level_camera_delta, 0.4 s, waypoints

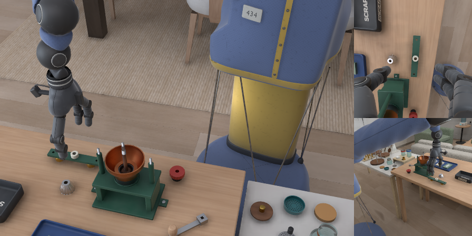R -286 802 824, 0 100 0, 24 0 97, 109, tips 0 -67 177, 15 65 179, -15 65 178. Camera 925, 0 67 74, 100 0 0

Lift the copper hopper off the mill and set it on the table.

R535407474501500500503t500499500i500501500m500501500
